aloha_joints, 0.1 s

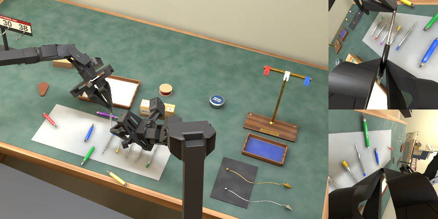R joints 32 22 118 102 42 -63, 393 -102 86, 14 87 -48, -24 50 83, 5. L joints 39 56 45 46 62 43, 487 -35 78, -12 -72 -69, -39 67 -63, 9. Camera -502 -581 1220, 66 24 -72, 40 -91 6
[0.672, 0.978, 0.782, 0.805, 1.076, 0.742, 0.14, 0.560, 0.382, 2.064, 1.780, 0.741, -1.102, 0.07]

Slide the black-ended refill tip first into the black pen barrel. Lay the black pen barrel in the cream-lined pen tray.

[0.672, 0.978, 0.780, 0.812, 1.075, 0.742, 0.08, 0.560, 0.382, 2.063, 1.780, 0.734, -1.102, 0.00]
